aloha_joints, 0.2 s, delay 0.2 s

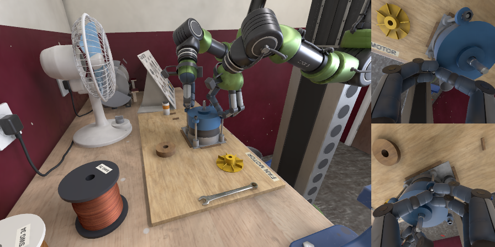R joints -24 15 93 29 -77 138, 544 41 111, 1 3 -100, -38 -92 -3, 0, tips 0 -10 128, 12 9 130, -12 2 128. L joints 0 -2 113 42 -92 118, 468 134 108, 3 -8 -100, 32 -94 9, 0, tips 0 12 128, 12 -1 129, -12 -7 130. Torso joints 749. Base. Camera 722 562 322, -27 -86 -44, -95 32 -3
[-0.004, -0.034, 1.980, 0.735, -1.614, 2.061, 0.00, 0.000, 0.012, 0.128, 0.012, -0.001, 0.129, -0.012, -0.007, 0.130, -0.412, 0.269, 1.628, 0.497, -1.352, 2.405, 0.00, 0.000, -0.010, 0.128, 0.012, 0.009, 0.130, -0.012, 0.002, 0.128, 0.749, 0.000, 0.000, 0.000]

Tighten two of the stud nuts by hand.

[-0.011, -0.062, 2.010, 0.694, -1.529, 2.160, 0.01, 0.000, 0.013, 0.128, 0.012, -0.002, 0.129, -0.012, -0.008, 0.130, -0.396, 0.281, 1.608, 0.572, -1.405, 2.279, 0.01, 0.000, -0.011, 0.128, 0.012, 0.010, 0.130, -0.012, 0.003, 0.128, 0.749, 0.000, 0.000, 0.000]
